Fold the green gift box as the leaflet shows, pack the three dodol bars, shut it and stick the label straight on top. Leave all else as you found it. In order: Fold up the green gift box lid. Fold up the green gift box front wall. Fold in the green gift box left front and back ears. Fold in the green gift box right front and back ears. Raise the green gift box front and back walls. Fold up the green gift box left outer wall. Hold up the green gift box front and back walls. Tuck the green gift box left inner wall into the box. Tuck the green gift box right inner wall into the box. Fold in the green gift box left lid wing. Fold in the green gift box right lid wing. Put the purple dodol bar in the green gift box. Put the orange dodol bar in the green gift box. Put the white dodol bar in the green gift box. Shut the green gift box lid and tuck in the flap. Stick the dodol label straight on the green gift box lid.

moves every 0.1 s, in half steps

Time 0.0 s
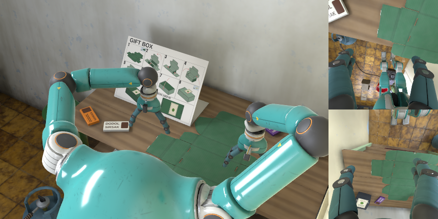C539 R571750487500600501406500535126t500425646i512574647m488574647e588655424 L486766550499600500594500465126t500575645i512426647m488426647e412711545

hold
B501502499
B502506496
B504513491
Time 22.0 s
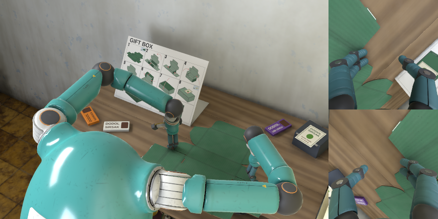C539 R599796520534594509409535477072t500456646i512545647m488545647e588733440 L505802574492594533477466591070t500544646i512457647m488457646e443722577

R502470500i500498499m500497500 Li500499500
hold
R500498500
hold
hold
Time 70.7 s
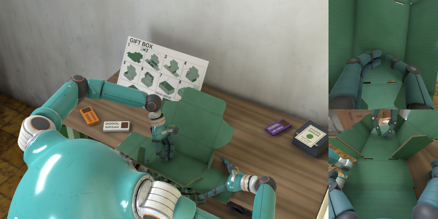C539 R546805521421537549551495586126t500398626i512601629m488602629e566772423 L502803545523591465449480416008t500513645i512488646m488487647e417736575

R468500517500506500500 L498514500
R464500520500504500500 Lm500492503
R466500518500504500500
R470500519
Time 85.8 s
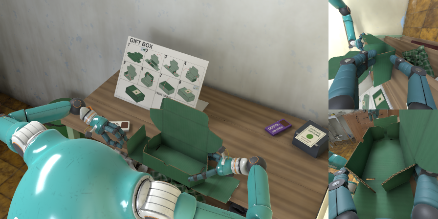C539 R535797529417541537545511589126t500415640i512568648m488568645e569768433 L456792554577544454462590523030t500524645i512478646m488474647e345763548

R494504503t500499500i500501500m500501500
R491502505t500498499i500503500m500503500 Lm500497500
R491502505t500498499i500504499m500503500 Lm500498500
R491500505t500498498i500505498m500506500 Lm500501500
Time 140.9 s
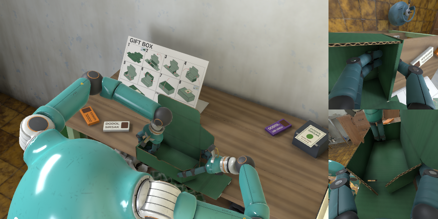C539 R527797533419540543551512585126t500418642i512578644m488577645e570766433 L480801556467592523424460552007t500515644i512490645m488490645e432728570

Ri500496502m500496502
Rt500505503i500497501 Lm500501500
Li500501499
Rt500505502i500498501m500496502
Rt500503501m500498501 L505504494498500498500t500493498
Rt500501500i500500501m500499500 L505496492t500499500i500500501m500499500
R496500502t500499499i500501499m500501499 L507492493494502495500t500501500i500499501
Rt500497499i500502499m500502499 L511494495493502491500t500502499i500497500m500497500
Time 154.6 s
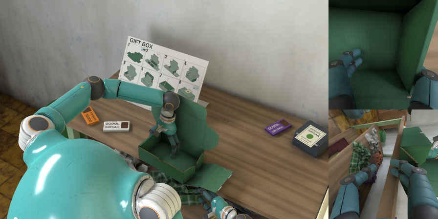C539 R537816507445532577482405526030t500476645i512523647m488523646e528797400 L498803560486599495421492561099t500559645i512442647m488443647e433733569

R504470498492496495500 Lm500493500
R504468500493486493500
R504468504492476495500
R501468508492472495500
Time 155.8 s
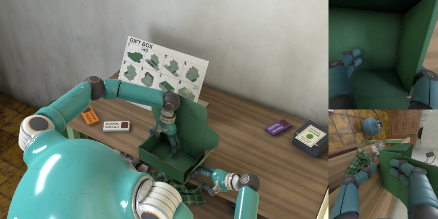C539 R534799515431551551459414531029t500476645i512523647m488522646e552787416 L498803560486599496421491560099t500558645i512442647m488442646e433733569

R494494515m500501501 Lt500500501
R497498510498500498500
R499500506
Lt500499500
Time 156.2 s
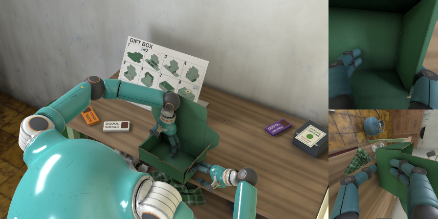C539 R533798517432553551458415532029t500476645i512523647m488523647e554786418 L498803560486599496421491560100t500560646i512442647m488442646e433733569

Rm500501500
hold
hold
R500486504m500502500
R499470506498502500500
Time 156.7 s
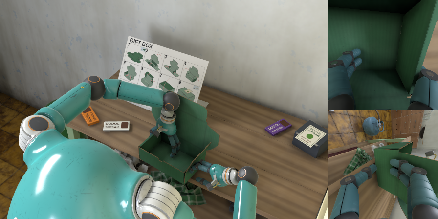C539 R533795518432553551458415532030t500476645i512523647m488523647e554786418 L498803560486599496421491560100t500559646i512442647m488442646e433733569

R499464512
R494466515
R490472517
R486478519500500498500 Lt500499500
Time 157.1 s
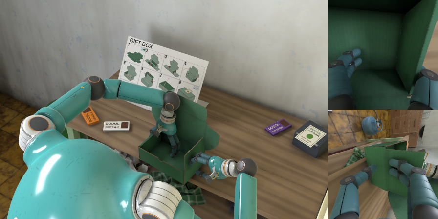C539 R531788520433554551458416533027t500476645i512521646m488521646e557784422 L498803560486599496421491561100t500559646i512442647m488442646e433733569

R486488521495500491500 Lm500492501
R486498519488500485500i500505501m500505502
R486506517482500478500
R486512515481500474500i500505501m500506502
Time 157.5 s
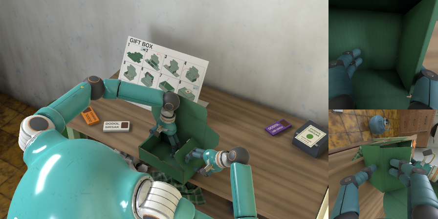C539 R528788524441567545447425540029t500476645i512524646m488521646e561780428 L498803560486599495421492560099t500559646i512442647m488443647e433733569

R491514511479500471500i500501501 Lm500491499
R493514509479500471500i500499500
R497520508479500473500i500498500
R499526508482500478500
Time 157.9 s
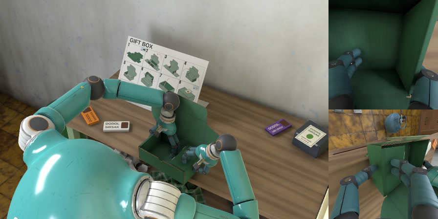C539 R527791525455583534434444550032t500476645i512525647m488526648e566773437 L498803560486599495421492560099t500559645i512442647m488442647e433733569

R504530504i500498500m500498500 Lm500491499
R504532502502500502500i500497500m500497499
R504524500503500506500m500496499 Lt500500499
hold
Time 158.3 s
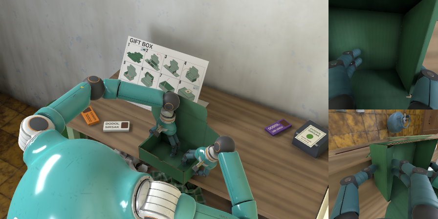C539 R527795526456583534434444550032t500476645i512525647m488525647e566774437 L498803560486599495421492560099t500559645i512442647m488442647e433733569

Ri500496499m500496499 Lm500491498
Ri500495499 Lt500501500
Rm500495499 Lt500500501
Lt500500501
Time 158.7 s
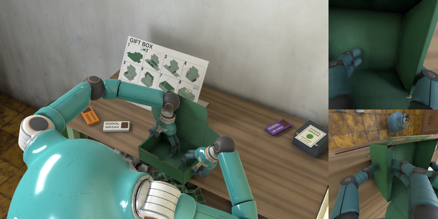C539 R527795526456583534434444550031t500476645i512525647m488525647e566774437 L498803560486599496421491560101t500560645i512442647m488442646e433733569

R502506500498500498500i500495499m500495499 L499518494
R500500500489500487500m500495499 L499508494
R498494500481500476500i500495499m500495499 L499494494m500492500
R496496502477500471500 L497468492508502503500m500494500
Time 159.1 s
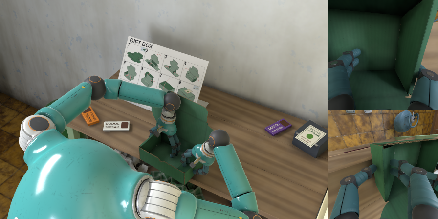C539 R527794526466590526428457555029t500476645i512522646m488522646e567771443 L498802559484599496421489560104t500559645i512442647m488434646e434733569

R496502502477500469500i500496500 L495442493515500496500m500502501
R494504501477500469500i500497500e507458563 L486434496515500492500m500507501
R496508502477500469500i500498501m500498500e509444565 L477438504513500491500m500508501
R498510502475500469500i500499501m500499501e507438565 L462446520509500495500
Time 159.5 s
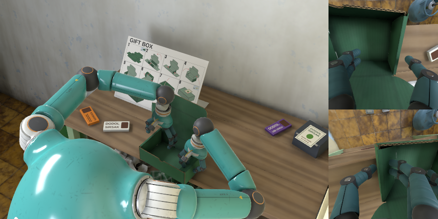C539 R526794526487599510421484559027t500476645i512520646m488520646e569762457 L494788560491599507420488559101t500559646i512442647m488440647e429724572

R498510502475500469500i500500501m500500501e500438568 L444454532
R498508502477502469500e492440570 L435456539
R496510502477500469500i500501500m500501500e486446569 L437462537
R498510502477500469500e478446570 L461476522
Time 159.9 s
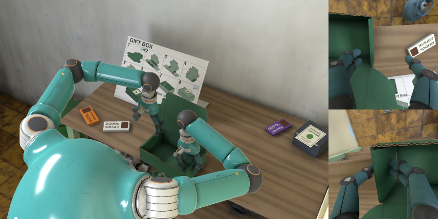C539 R525795526510599493421513560028t500476646i512521647m488521646e568748472 L481779568491599508420488559100t500559646i512442647m488442647e414718576

R498508502477500469500m500501500e472448567
R500508502477500469500i500501500m500501500e466452567
R500508500479500473500i500501500m500501501e465458560 L502502500
R500504500486500484500i500501500m500501501e478474536
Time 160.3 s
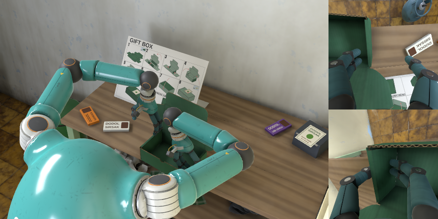C539 R526796526531592477426538556030t500476646i512522647m488523647e562738486 L481779568490599507420488559100t500559646i512442647m488442647e413718576

R500500500495500493500i500501500
Ri500501500m500501500
hold
hold
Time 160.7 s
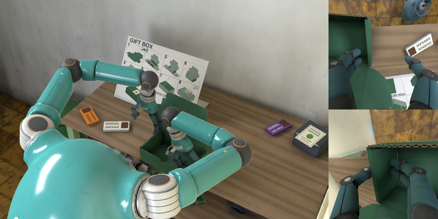C539 R526796526532592476427540556031t500476646i512523647m488524647e561736488 L481779568490599507420488559100t500559646i512442647m488442647e413717576

hold
R498504498m500499500 L500502500
hold
L500502500
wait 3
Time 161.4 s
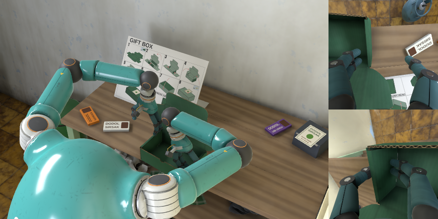C539 R526797526532592476427540556031t500475646i512523647m488524647e561737487 L481779568490599507420488559100t500559646i512442647m488442647e413718576

R504502496i500495500
R509500493e507486495
R509498493t500505499i500497499m500496499e507478495
R507498495t500507498i500497499m500495499e504478498
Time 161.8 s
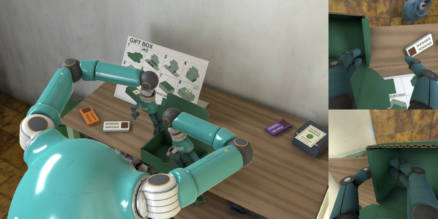C539 R527796525532592476427540556030t500476646i512522647m488523647e562734487 L481779568490599507420488559100t500559646i512442647m488442647e413717576

R504498498t500509497i500495498m500494498e504482498
R504498498i500494498m500493498e502484500
R502498498t500507498i500494498m500493498e502484500
Rt500507498i500493498m500493498e500486502
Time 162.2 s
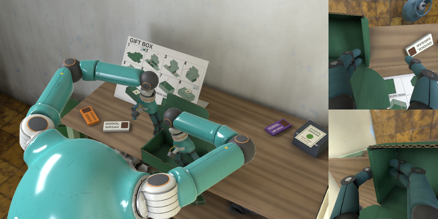C539 R528796525532592477427539556024t500479644i512521646m488521646e562730486 L481779568490599507420488559100t500559646i512442647m488442647e413718576

Rt500508498m500492498e500484502
Ri500492498
Rt500510497m500491498e498484504
Rt500511496i500491497m500490497
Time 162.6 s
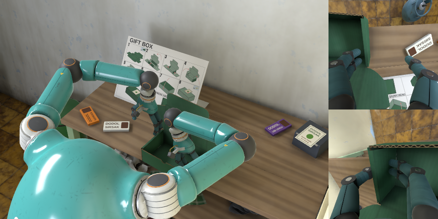C539 R528796525532592477427539556023t500480645i512520646m488520646e562727487 L481779568490599507420488559100t500559646i512442647m488442647e413718576

hold
Rt500513495i500490497m500489497 L500502500
hold
Rt500515495i500489497m500488497
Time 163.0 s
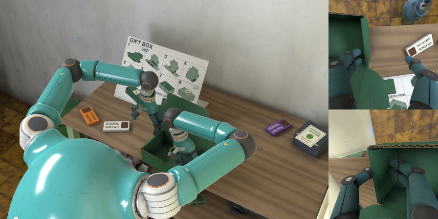C539 R528796525531592477427539556023t500480645i512519646m488520646e562727487 L481779568490599507420488559100t500559646i512442647m488442647e413718576

hold
Rt500516494i500488496m500487496
R502500498
Rt500517493i500487495m500485495
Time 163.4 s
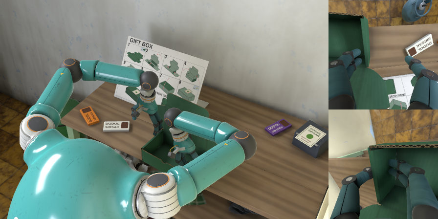C539 R528796524531592477427539556022t500481645i512519646m488520646e562727487 L481779568490599507420488559100t500559646i512442647m488442647e413718576

Rt500519492i500485495m500484494
hold
Rt500519492i500485495m500483494
Rt500520491i500485494m500484494
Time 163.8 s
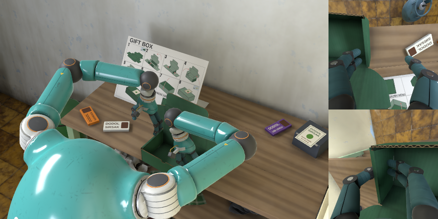C539 R528796524531592477427539556013t500485644i512515645m488515645e562727486 L481779568490599507420488559100t500559646i512442647m488442647e413718576

Rt500519491i500485494m500484494
Rt500518492i500485494m500484494
R500502502t500512495i500488496m500488495
R498506502t500510496i500490497m500490496
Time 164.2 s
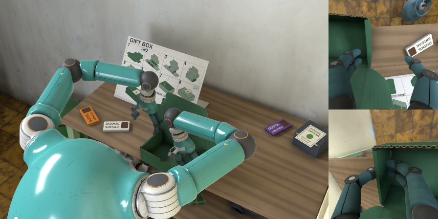C539 R528796524532592477427540556007t500488643i512512644m488512644e562727487 L481779568490599507420488559100t500559646i512442647m488442647e413718576

R498508502t500509497i500492498m500491497
R500508500t500508497m500492497
R500512500t500508497i500494498m500493498
R500514500t500509497i500494498
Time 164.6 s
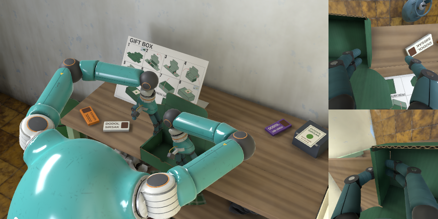C539 R527797525532592477427540555007t500487644i512511644m488511644e562727487 L480779568490599507420488559100t500559646i512442647m488442647e413718576

R502514500i500495499m500495499
R502514498i500496499
Ri500498500m500497500e500498500
Rm500498500
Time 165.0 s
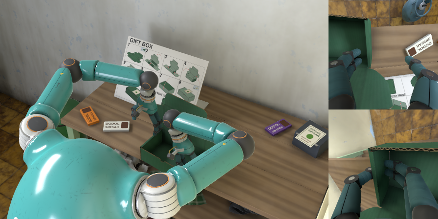C539 R527798525532592477427540555006t500486644i512509643m488509644e561727488 L480779568490599507420488559100t500559646i512442647m488442647e413718576

hold
hold
R502504498t500517492i500494498m500494498 L501500512
R504498498t500521489i500491497m500491496 L501500524
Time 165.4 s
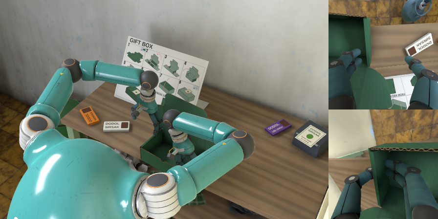C539 R527798525532592477427540555006t500487644i512510644m488510644e561727488 L481779570490599507420488559100t500559646i512442647m488442647e413718576

R505498509t500521489i500490496m500489496 L503500528
R506498521500498500500i500489496m500488496 L503498527
R506498535500496500500 L501500526
R507500543500496500500 L501500526
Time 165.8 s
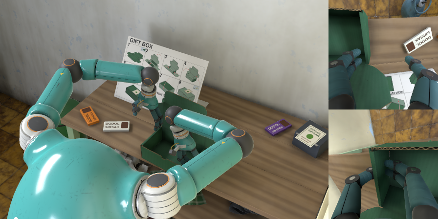C539 R529797530532592477426539554006t500487644i512510644m488510644e560727489 L481779575490599507420488559100t500559646i512442647m488442647e413718576

R509502547498494500500 L501500526
R509500549 L501500526
R509500549500496498500 L501500526
R509500545500494498500 L503502527
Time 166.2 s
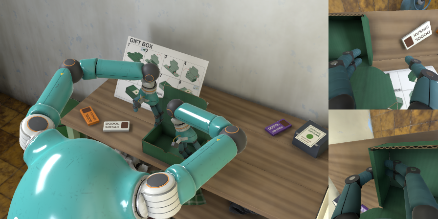C539 R531797541533592479423539551006t500487644i512509644m488510644e556727494 L482779581490599507420488559100t500559646i512442647m488442647e413718576

R508502537 L503502527
R505502527500498498500 L501500524
R502500514500498498500 L500500514
hold
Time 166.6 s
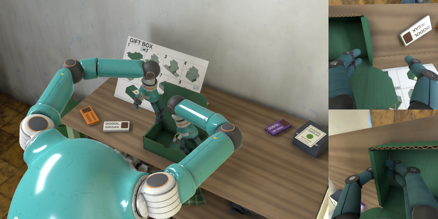C539 R532797546533592480422539549006t500487644i512509644m488510644e553728496 L482779585490599507420488559100t500559646i512442647m488442647e413719576

L500500502
R500502500
hold
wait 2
R500502498500498502500t500511495i500495498m500494498 L480482498489482495500t500494500i500508500m500508500e472486503
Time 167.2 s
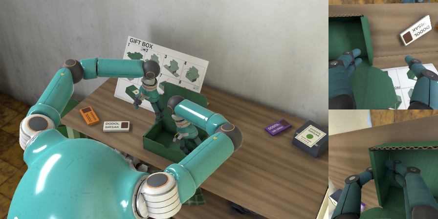C539 R532797546533592480422539549006t500487644i512509644m488510644e553728496 L482779585491599506420489558100t500559646i512442647m488442647e413719576

R500502496502496504500t500499500i500499500m500499500 L460462498477464489500t500490500i500512500m500512500e443484506
R498502500504498504500t500498500i500501500m500502500 L455454505472456485500i500512500m500511500
R497502508505500509500t500498500i500503500m500503500 L463458510470456485500t500493500i500512500m500512500
R500502516507500513500t500498499i500505500m500505500 L474462519471456487500t500495500i500512500m500512500
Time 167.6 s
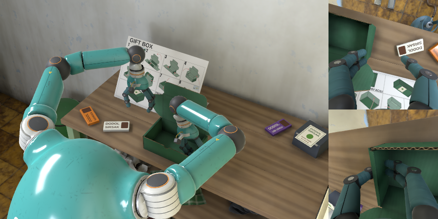C539 R531798547528595483419532549011t500484645i512511644m488512644e555728495 L473769586503599484405508529075t500549646i512456647m488456647e401716577

R504502523508500515500t500493500i500510501m500509501 L481464526471456487500t500495500i500512500m500512500
R505500529510500515500t500481500i500519502m500518502 L489468529471456487500t500493500i500512500m500512500
R503500530510500515500t500475501i500526502m500525502 L494472532471458487500t500492500i500505500m500505500
R499502530511500511500t500473501i500530502m500530502 L500478534471458487500t500491500i500505500m500505500
